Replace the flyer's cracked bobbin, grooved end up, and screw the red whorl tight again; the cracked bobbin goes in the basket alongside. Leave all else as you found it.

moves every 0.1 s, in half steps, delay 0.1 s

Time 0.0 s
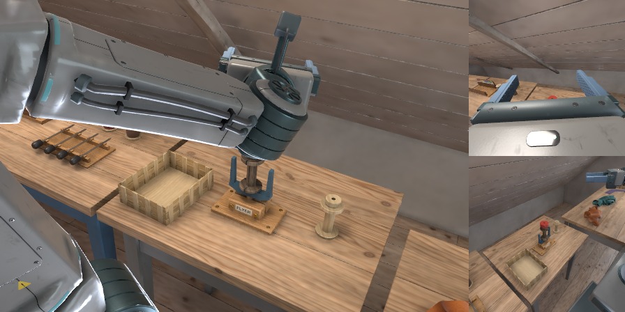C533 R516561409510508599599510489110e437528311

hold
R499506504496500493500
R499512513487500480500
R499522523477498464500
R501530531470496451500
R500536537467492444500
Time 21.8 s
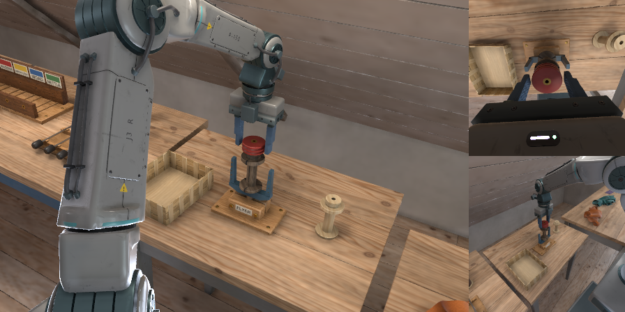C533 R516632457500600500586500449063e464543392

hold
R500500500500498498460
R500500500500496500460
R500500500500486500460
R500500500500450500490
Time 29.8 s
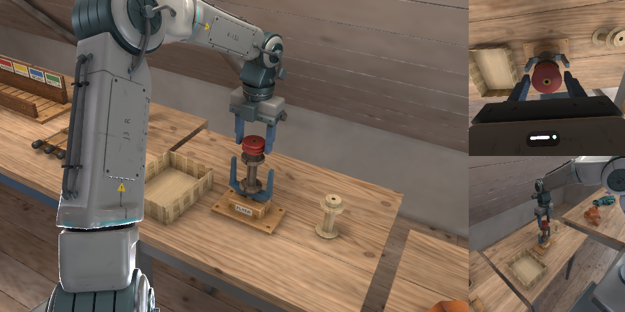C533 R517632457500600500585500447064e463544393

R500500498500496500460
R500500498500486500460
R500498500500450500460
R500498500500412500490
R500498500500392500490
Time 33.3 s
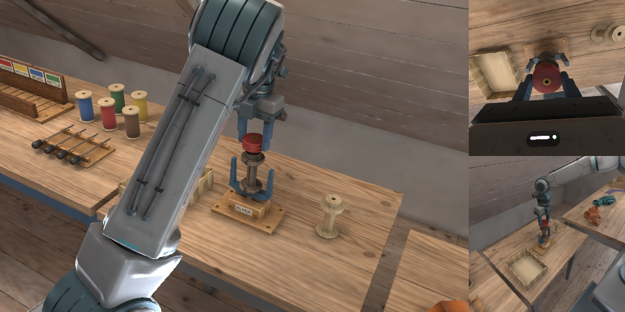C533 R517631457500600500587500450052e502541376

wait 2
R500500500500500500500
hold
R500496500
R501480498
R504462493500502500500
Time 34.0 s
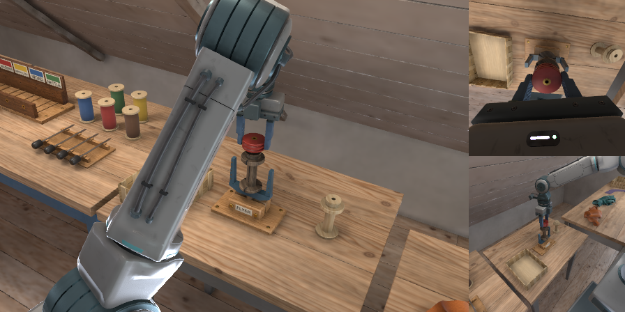C533 R517631457500600500595500468052e504542375

R513460476500508500500
R523472456500514500500
R534488433500520500500
R543500418498526500500
R547512411498528500500
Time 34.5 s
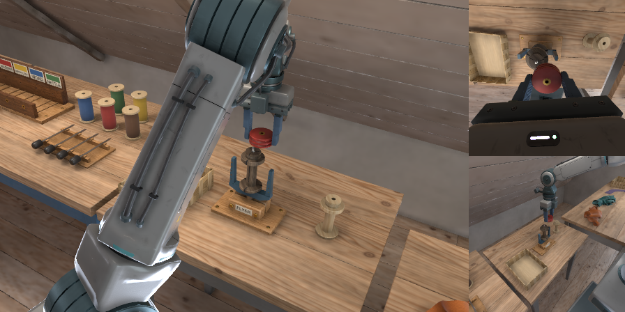C533 R521623448500600500591500459052e501537367

R547524411500528500500
R543544420500528500500
R536562432500526500500
R526582451498520500500
R519592467500516500500
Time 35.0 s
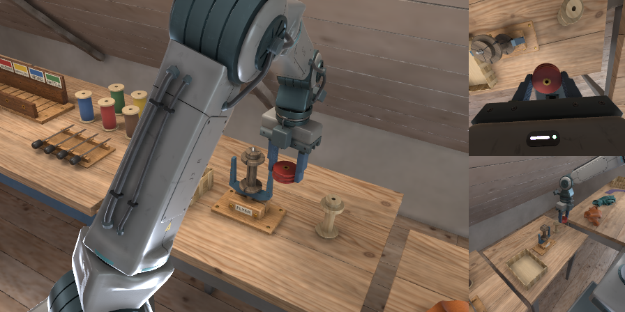C533 R532632427500600500578500438052e500532356

R512600481500514500500
R507602488500512500500
R504602491500510500500
R504602491500508500500
R503596493502506500500
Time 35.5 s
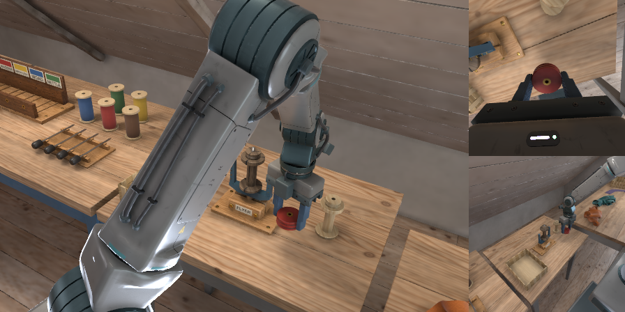C533 R535659421499600500570500428052e510540362

R501586496502504500500
R500562498
R500542500
R500526500
R500520500
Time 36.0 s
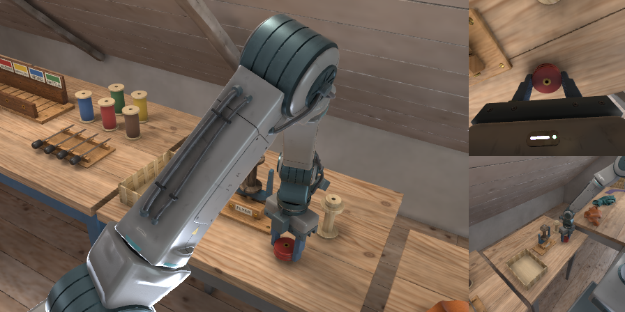C533 R536678420500600500567501426052e517549371

R500512500
hold
hold
R500504500500500500522
hold
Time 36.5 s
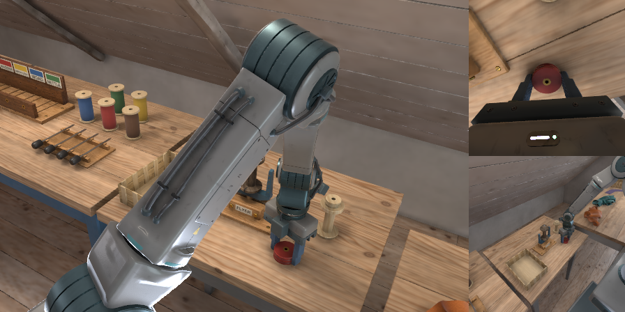C533 R536681420500600500567500426052e518550372

R500504500
hold
R500488500
R500466500
R497438503501500498500
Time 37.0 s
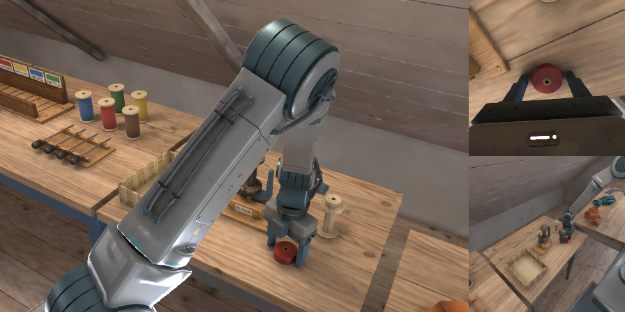C533 R536680420500600500567500426074e518550372

R494416510503500495500
R492402518505500495500
R491398523506502492500e439450467
R487398525508502490500
R485398526508500490500
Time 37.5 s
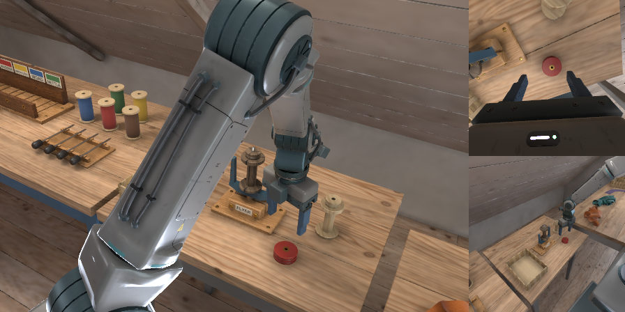C533 R534656424505600505566500425074e507539363

R488398527508500490500
R487400532510502489500
R477410544515502486500
R473428553518502481500
R472452564521504477500
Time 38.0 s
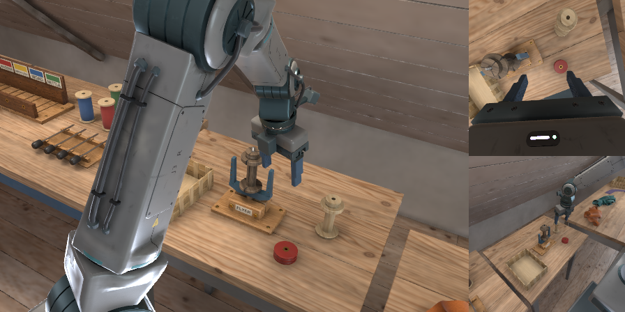C533 R529631433517597515566500425074e491529355

R468478573522504472500
R464494574522504472500
R463500572522502472500
R468506565521502477500
R475516551518502481500
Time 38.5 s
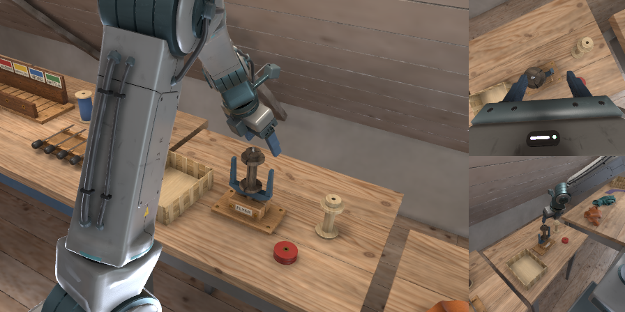C533 R521626452540586532564499423074e482528360

R483534533511502487500
R491552514
R497558505503500497500
R500550502502500500500
R500530500
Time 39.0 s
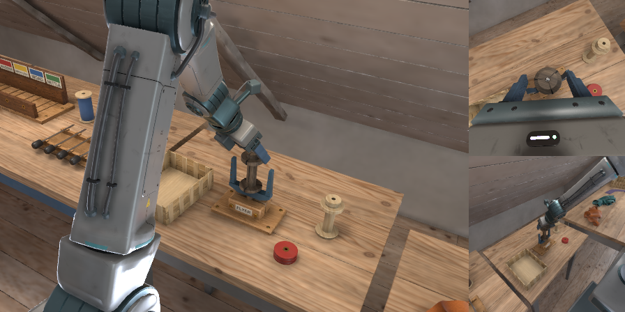C533 R518638458547580538563500422074e480531370

R502514500
hold
hold
R500498500500500500460
R500498498500500500460
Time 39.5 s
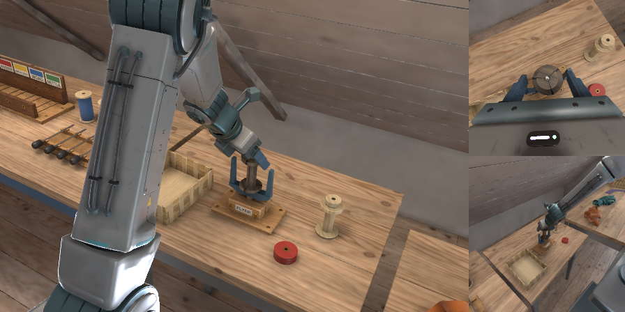C533 R518640458547580538563500422074e480533373

R500500498500500500460
R498500500500500500490
R500496500500500500490
R500478500500500500490
R500458500
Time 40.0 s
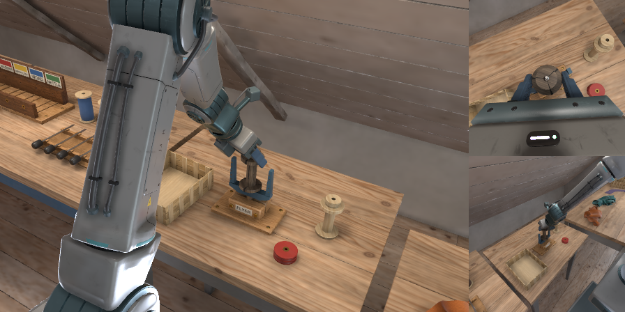C533 R518640457547580538563500422054e480533373

R500436500
R500422500
R500414500
R500412500
R500412500
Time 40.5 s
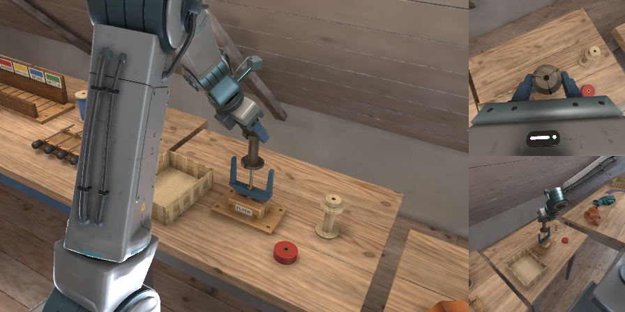C533 R518621457547580538563500422053e478528363

R497412503
R481426508500496500500
R462444513500492500500
R434470524500486500500
R411492531500482500500
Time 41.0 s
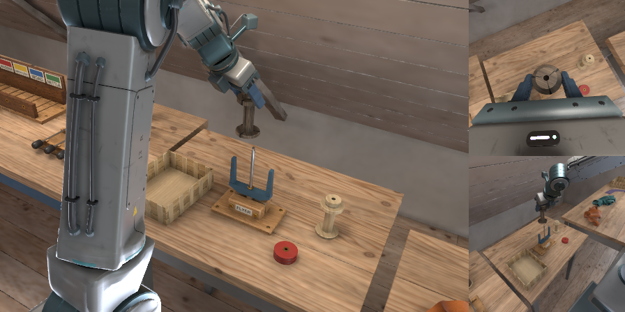C533 R512602460545580539566500425053e474525355

R399504536500480500500
R397508534500478500500
R399518534500478500500
R403530533502480500500
R413550530500482502500
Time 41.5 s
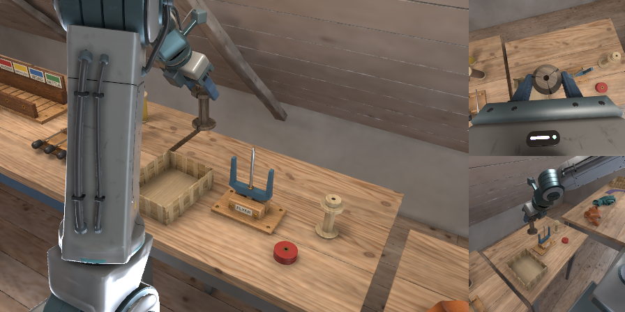C533 R486605469537580547579500438053e471526358

R423566524500484502500
R441584520500486500500
R458594514500488500500
R469598509500492500500
R477594505500494502500
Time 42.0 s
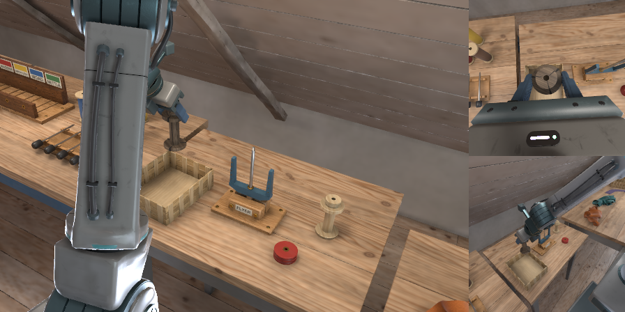C533 R470625474531580551586500449053e470530371

R482576504500494502500
R490556502500496500500
R494528501
hold
hold
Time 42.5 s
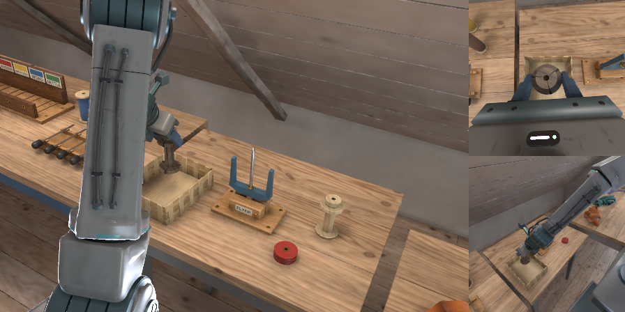C533 R466641475529580552587500451053e469536381

hold
R500522500
R500546500
R500568500
R500572500
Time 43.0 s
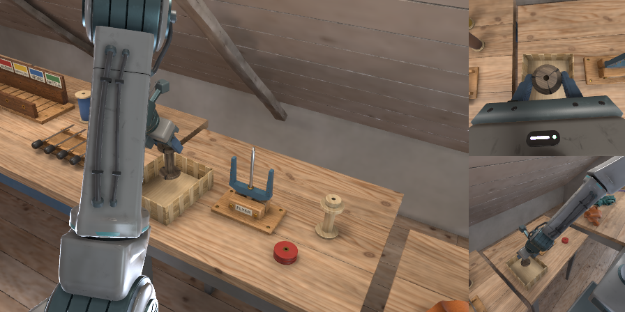C533 R466647475529580552587500451053e468537384

R500562498
R500546498
R501532498
R500522500
R500512500
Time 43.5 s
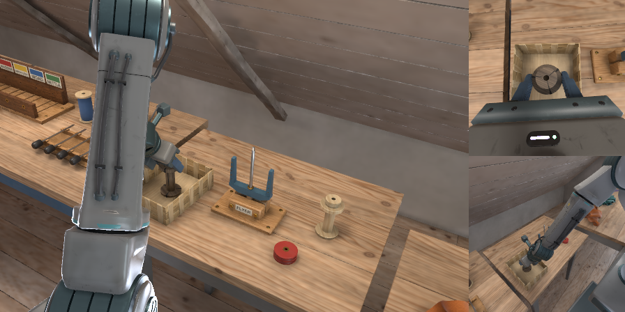C533 R466660475529580552587500451053e467544393

hold
hold
R500506500498500500520
hold
hold
hold
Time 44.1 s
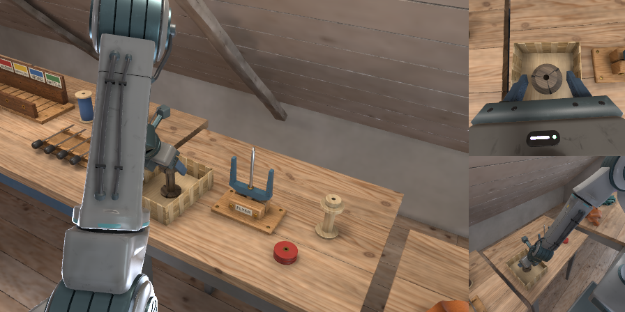C533 R466661475529580552587500451073e467544394

R500496500
R500476500
R504452499
R521428493502504500500
R540416487500508500500
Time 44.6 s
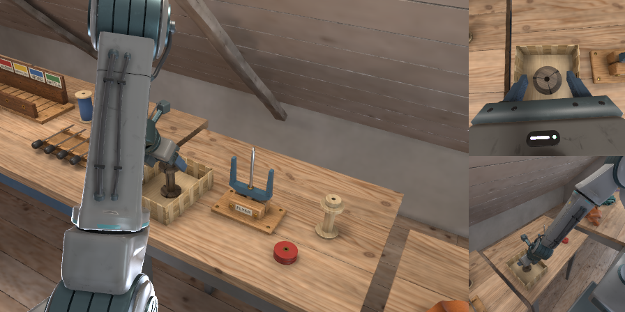C533 R466656475529580552587500451073e467542391

R561416478500514500500
R576422474500516500500
R586432472500518500500
R590436471500518500500
R593444468500520500500
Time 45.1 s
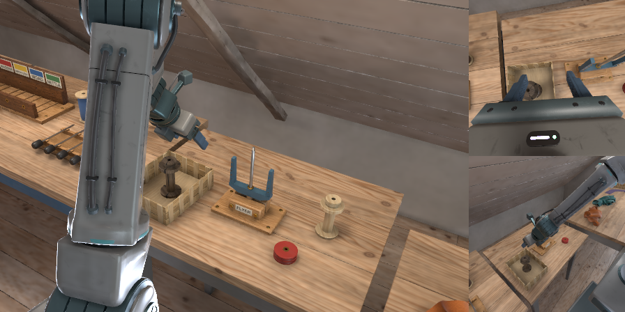C533 R483636470535580549581500441073e471532374

R597452467500522500500
R603464466500522500500
R605474465500522500500
R606488463500522500500
R606500463500522498500
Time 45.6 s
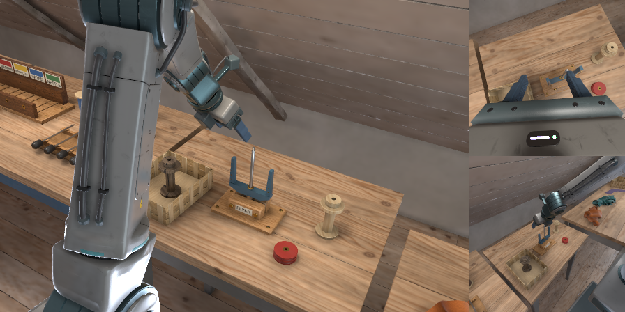C533 R508624461544580542568501427073e475528364

R606512463500524498500
R604522463500522500500
R601536464500522500500
R599546465500522500500
R591556469500520500500
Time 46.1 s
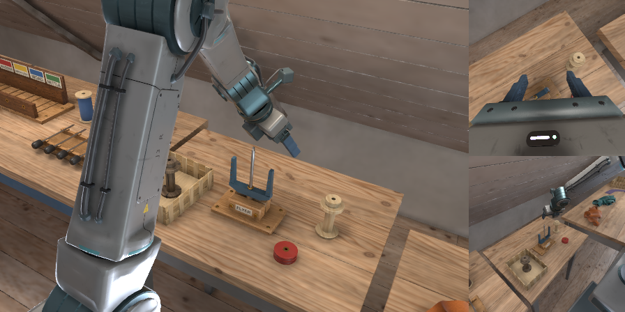C533 R536628451551580532552500415073e482530365

R587562470500518500500
R582568471500518500500
R574566473500516498500
R559554478500512498500
R542538484500508500500
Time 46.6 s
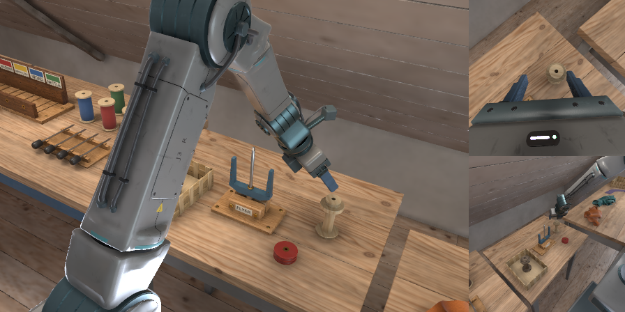C533 R559645443556580522537500407073e492537375

R522520491500506500500
hold
hold
R500498500
R502502500
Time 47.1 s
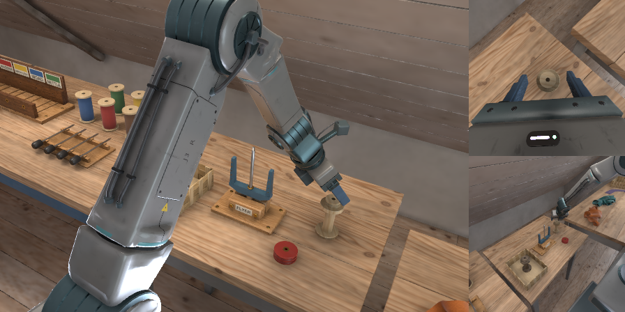C533 R564650441557580520533500405073e495540379

R502514501
R504528501
R504540501
R502544500
R500538500
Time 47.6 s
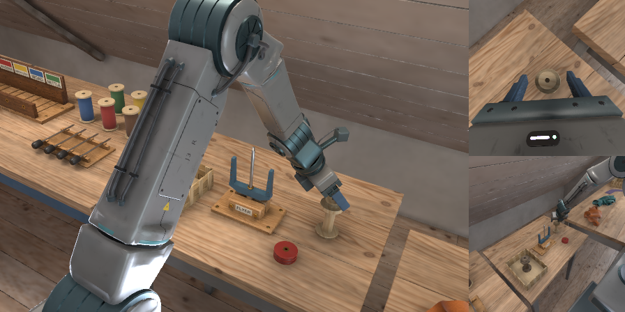C533 R565655441557580520533500406073e496543382

R500530500
R500516500
hold
hold
R500500498
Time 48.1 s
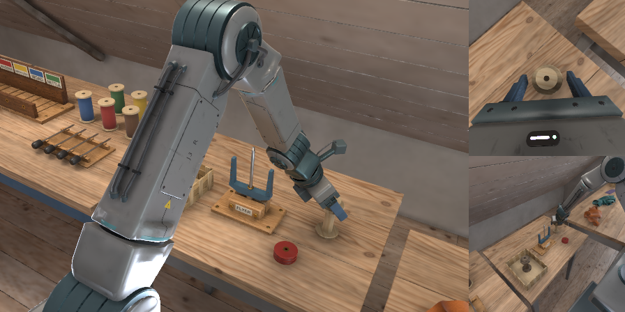C533 R565662441557580520533500406073e496546387

hold
R500500500500500500460
R500500500500500500460
R500500500500500500460
R500500500500500500490
R500488500500500500490
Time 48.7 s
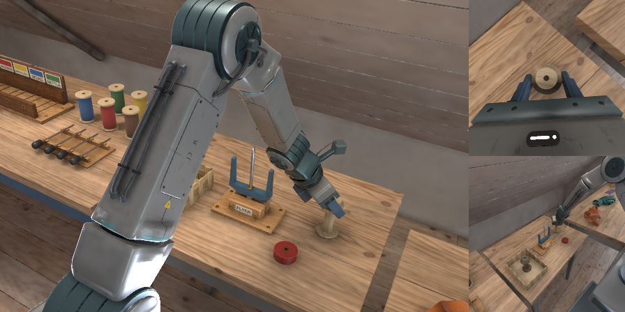C533 R565662441557580520533500406055e496546387

R500468500500500500490
R494442501500498500500
R485424506500494500500
R477410507500492500500
R472404511500490500500
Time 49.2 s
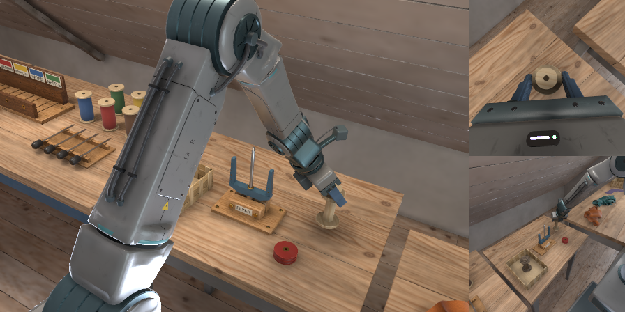C533 R564651441557580521534500406055e495541380

R468402512500490500500
R466402512500490500500
R462404513500488500500
R457408516500486500500
R447416518500486500500
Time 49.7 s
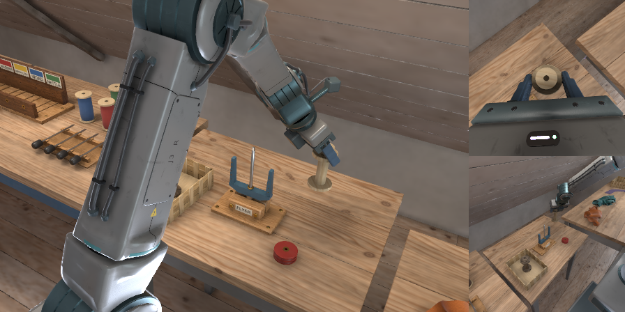C533 R555626444554580526543500410055e488531364

R434426524500484500500
R420442529500484500500
R411460533500482500500
R407480534500482500500
R409496531500484500500
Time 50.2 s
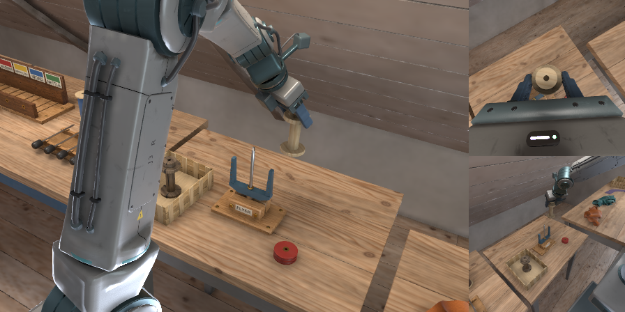C533 R536608451550580534556500417055e479526356

R422506526500490500500
R441510520
R463510511500498502500
R484504504
R498500500
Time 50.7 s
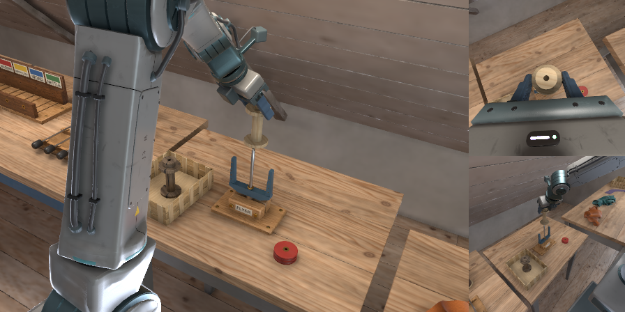C533 R518609457547580538563500422055e475526356

hold
hold
R500504500
R500508498
R500514500
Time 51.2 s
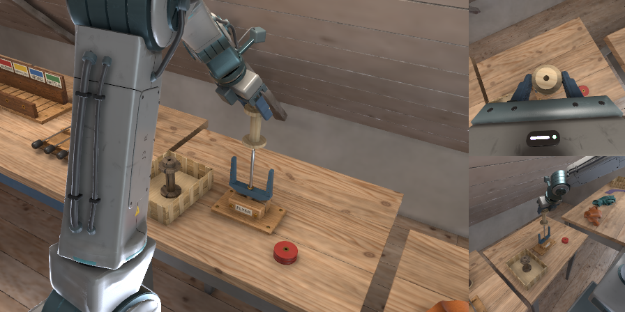C533 R518609457547580538563500422055e475526356

R500516500
R500518500
R500518500
R500516500
R500512500
